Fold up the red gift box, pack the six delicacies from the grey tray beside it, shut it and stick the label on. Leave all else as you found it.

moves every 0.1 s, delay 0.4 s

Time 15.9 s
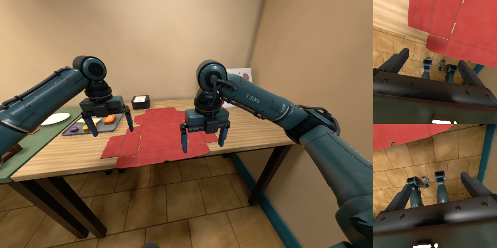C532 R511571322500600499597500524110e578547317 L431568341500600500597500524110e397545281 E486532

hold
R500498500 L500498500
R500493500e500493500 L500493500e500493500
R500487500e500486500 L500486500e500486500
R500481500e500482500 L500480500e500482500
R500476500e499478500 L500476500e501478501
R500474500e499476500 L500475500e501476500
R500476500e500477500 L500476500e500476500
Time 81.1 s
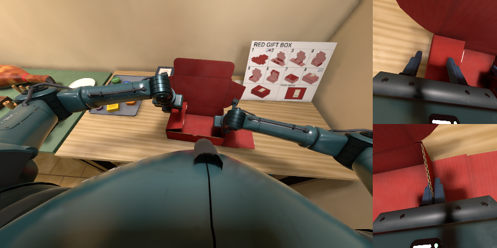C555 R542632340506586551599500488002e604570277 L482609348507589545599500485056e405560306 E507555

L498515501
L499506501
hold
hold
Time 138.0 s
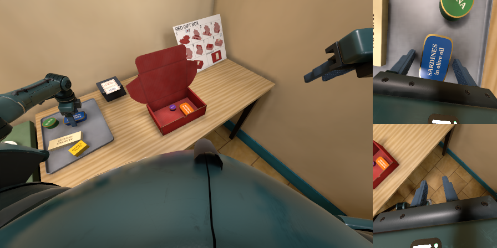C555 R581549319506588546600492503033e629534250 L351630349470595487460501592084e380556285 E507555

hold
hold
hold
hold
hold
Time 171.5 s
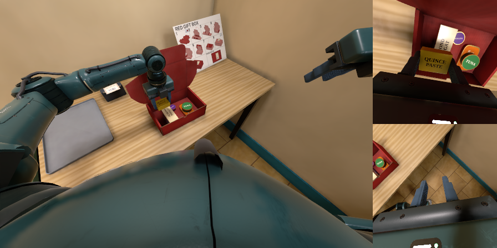C555 R581549319506588546600492503033e629534250 L470605351496600506584500554059e406555309 E507555

L500503500
L500518501
L500532501
L500531500e502511497
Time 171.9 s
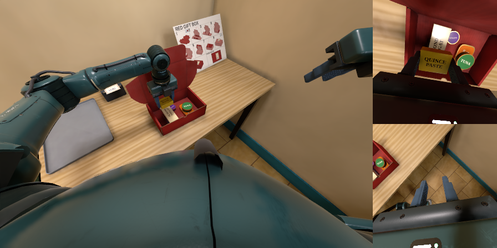C555 R581549319506588546600492503033e629534250 L472605353496600506584500554059e410555310 E507555

L500521500e500505498
L500517500
L500516500
L500510500
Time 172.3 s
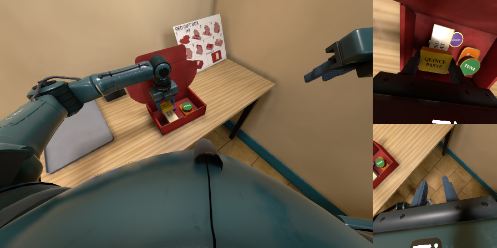C555 R581549319506588546600492503033e629534250 L472614353496600506584500554059e411558310 E507555

hold
hold
hold
L500502499499500500517
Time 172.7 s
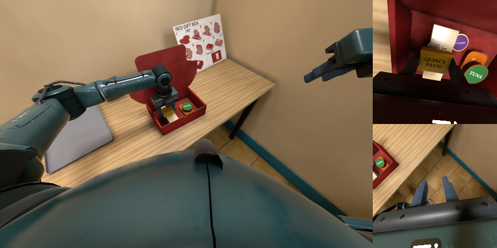C555 R581549319506588546600492503033e629534250 L472621353496600506584500554059e412561309 E507555

hold
hold
hold
hold
hold
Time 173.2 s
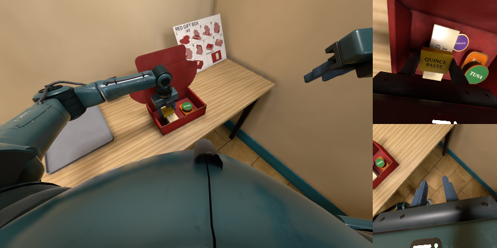C555 R581549319506588546600492503033e629534250 L472621353496600506584500554066e412561309 E507555

L500493500
L500477500
L499458500
L496445498
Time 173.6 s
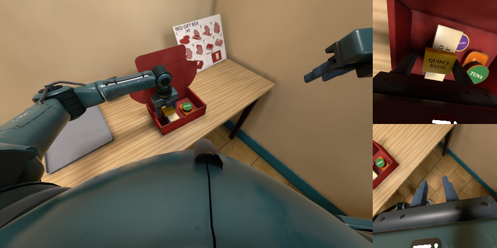C555 R581549319506588546600492503033e629534250 L472621353496600506584500554076e412561309 E507555

L488440495503506501500e484472500
L478442491508516503500e474470494
L471445488510522504500
L467448486511524504500
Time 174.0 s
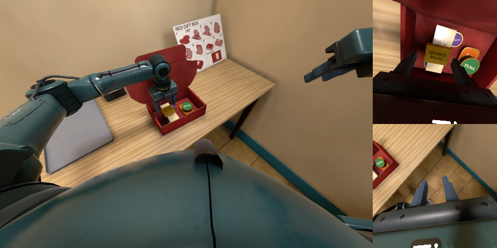C555 R581549319506588546600492503033e629534250 L472609353496600506584500554076e411558310 E507555

L464450484512525505500
L464451483512525505500
L464450484511525505500
L465449484511526505500
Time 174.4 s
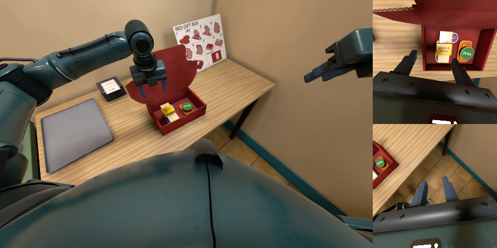C555 R581549319506588546600492503033e629534250 L462584348495598519595498532076e400546307 E507555

L469455486510523504500
L476466489508517503500
L485479493505511502500
L494491498
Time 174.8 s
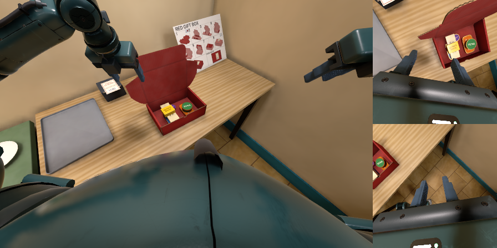C555 R581549319506588546600492503033e629534250 L446562341500593538600503495076e384537294 E507555

hold
L500500500
hold
R500498500 L500498500e499494498
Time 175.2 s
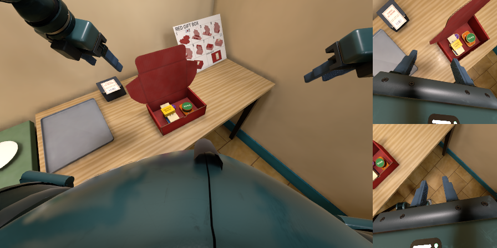C555 R581549319506588546600492503033e629534250 L438549337506588547596508473076e374533281 E507555

R500492500e500491500 L500492501e499489499
R500484500e500483500 L500484500e500483499
R500477500e500480501 L500478500e501480501
R500477500e499482502 L500477500e501481502
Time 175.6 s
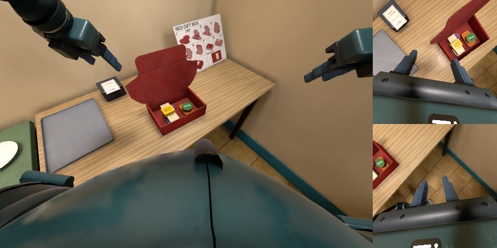C555 R581549319506588546600492503033e629534250 L438549337506588546596508473076e374533281 E507555

R500482500e500484501 L500482500e501485502
R500482500e500483500 L500482500e499484500
R500480500e500481500 L500480500e500480500
R500482500e500481500 L500482500e499480499
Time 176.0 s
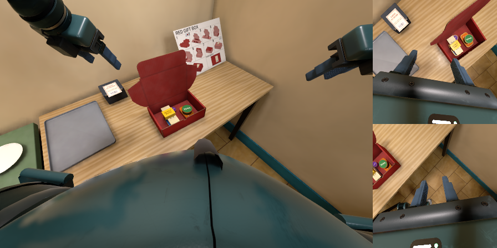C555 R581547319506588546600492503033e629534250 L438548337506588547596508473076e374533281 E507555

R500488500e501483497 L500488500e498483497
hold
hold
hold
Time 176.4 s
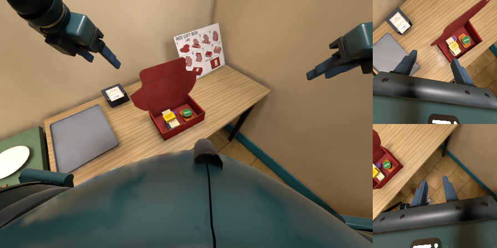C555 R581547319506588546600492503033e629535250 L438547337506588546596508473076e374533281 E507555

hold
hold
B500499502
B500498509
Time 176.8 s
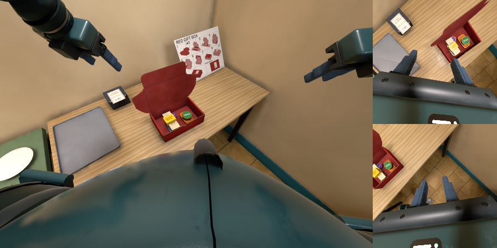C555 R581549319506588546600492503033e629534250 L438549337506588546596508473076e374532280 E507555

B500496521
B501494534
B501491546
B501489555
B501487563
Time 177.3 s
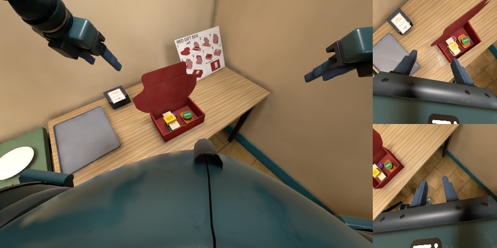C555 R581549319506588546600492503033e629534250 L438549337506588546596508473076e374532281 E507555

B501486570
B502486574
B502486576
B502485576
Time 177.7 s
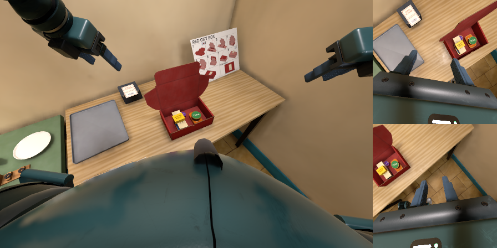C555 R581549319506588546600492503033e629534250 L438549337506588546596508473076e374532280 E507555

B501485574
B501487570
B501488563
B501489555
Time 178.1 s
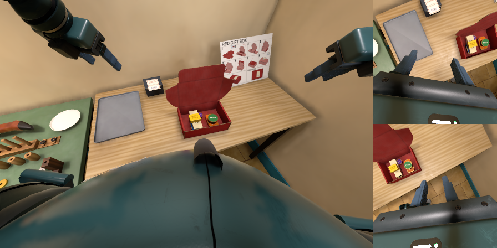C555 R581549319506588546600492503033e629534250 L438549337506588547596508473076e374532280 E507555

B501491545
B501494534
B501496522
B500498510
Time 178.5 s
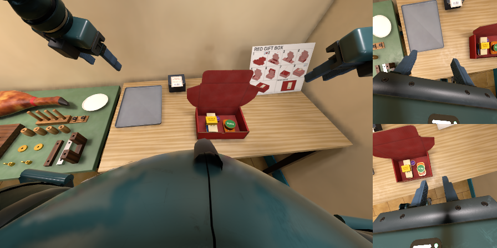C555 R581549319506588546600492503033e629534250 L438549337506588547596508473076e374532281 E507555

hold
hold
hold
hold
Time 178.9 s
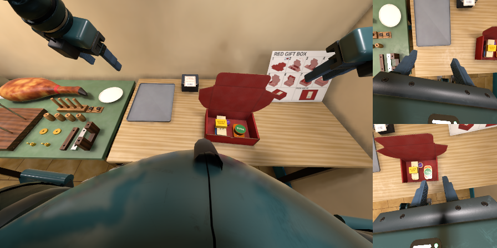C555 R581549319506588546600492503033e629534250 L438549337506588547596508473076e374532281 E507555

hold
hold
R497504513497494499540 L513504506500506499468
R495508528494488497540 L528509512500514498500
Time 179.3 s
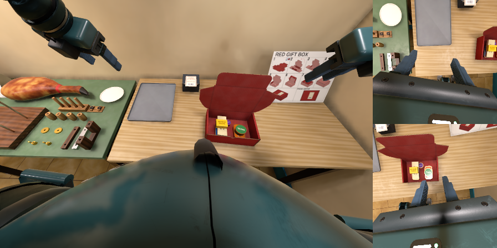C555 R581549319506588546600492503033e629534250 L438549337506588546596508473076e374532281 E507555

R493513542491483496540 L541515519500520498500
R491514549489479495540 L549517522500523497500
R490515551489477495535 L552517522501525496500
R491515552489477495500 L552517521501526496500
R491514552489477495500 L552517521501526497500
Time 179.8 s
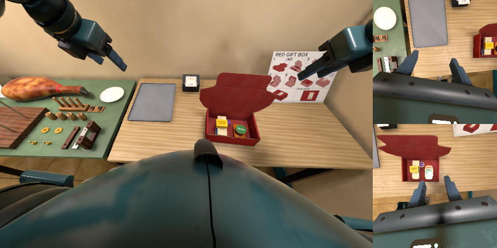C555 R580551325504590543599490512046e627535256 L443551339512588546593507463066e376533284 E507555

R491514552490478495500 L551517521501525497500e530511526
R492512547491480495500 L546516519500522496500e530508523
R494511540492482496500 L539513516500519497500
R495510535494485496500 L538512515501519497500
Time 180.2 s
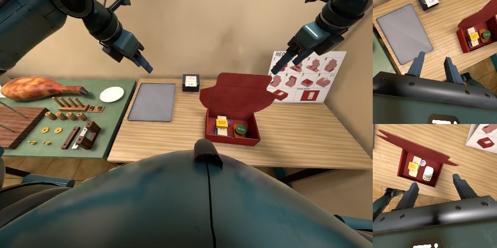C555 R576557346498596527589489545082e616536275 L465558348531587538574503432044e386538296 E507555

R496512528496488497500 L544514517501522497500
R497513519497492498500 L548517519501524497500
R500509510 L551518520501525496500
L549520518500525496500
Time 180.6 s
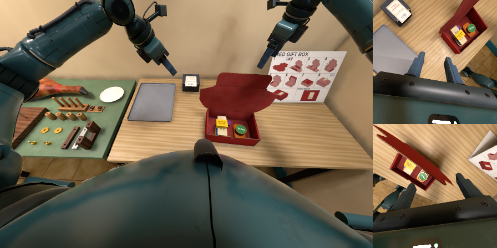C555 R573563366498599510570494571090e597532293 L485565356545586525547500412044e399542307 E507555

L544527515500522497500
L536533511501517498500
L522533507501509499500
L510526503
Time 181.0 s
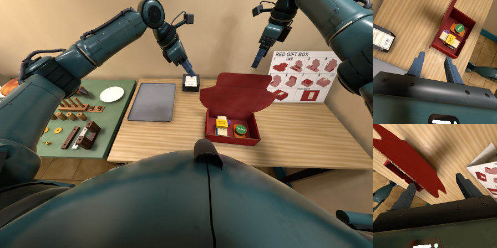C555 R572568374500600504560496580090e583530299 L505571365555583507514500401044e419546315 E507555

L503513501
hold
hold
hold
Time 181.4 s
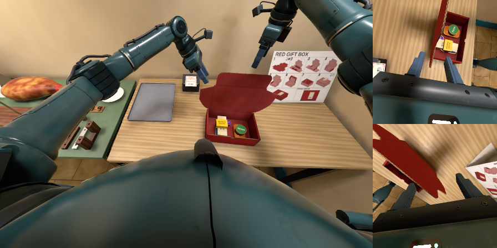C555 R572568375500600505560496580090e583530299 L521584369558581492488499401044e440550318 E507555

R500509501
R500517501
R500517499
R500512496
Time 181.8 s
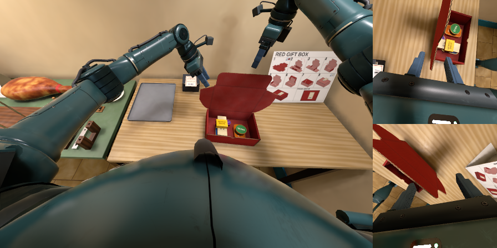C555 R572568375500600505560496580090e583530300 L522588370558581493488500401044e441552318 E507555

R499508494
R499508490e515506494
R497513477e528511486
R496521466e536517480
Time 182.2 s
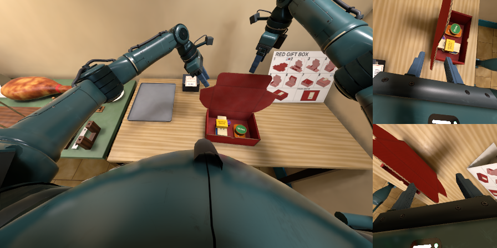C555 R572574374500600505560496580090e584533299 L522588370558581493488500401044e441552317 E507555

R496530469
R498538480
R499544492500500498500
R499537498501498498500
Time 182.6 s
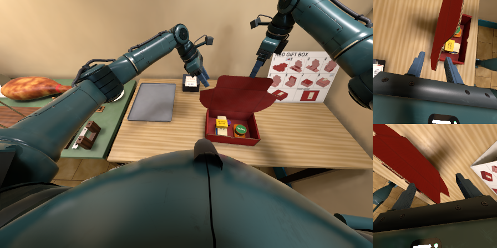C555 R571575367500600506560496580090e592535296 L522587370558581493488500401044e441552318 E507555

R495527502501489498500
R492521508499478498500
R490518512498473499500
R490516513498473499500
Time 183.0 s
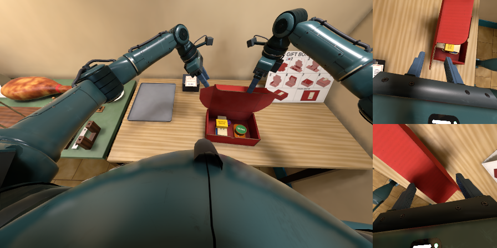C555 R570588358500600504560497580090e601543289 L522588370558581493488500401044e440552317 E507555

R491512510499478499500
R493509507499484500500
R496506505500492500500
hold
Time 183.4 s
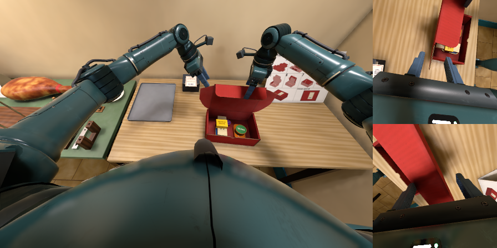C555 R566596361500600501532499595090e597546292 L522588370558581493488500401044e441552318 E507555

hold
hold
R499504500501500500460
R499507500500500500460
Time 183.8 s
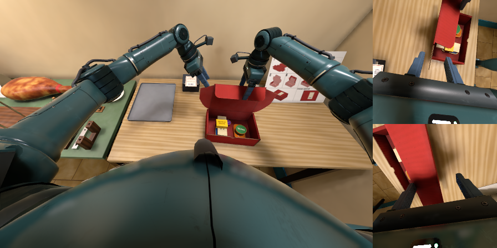C555 R564599364500600499512501599090e592547295 L522588370558581493488500401044e441552318 E507555

R500508500500500500460
R500508501501500500460
R500508501501500500460
R500508500500500500460
R500505501500500500460
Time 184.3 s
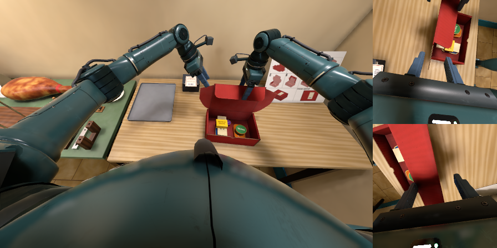C555 R564601364500600499512501599077e592548295 L522588370558581493488500401044e441552318 E507555

R500503501500500500460
R500502501501500500490
R500501500501500500490
R500501500500500500490
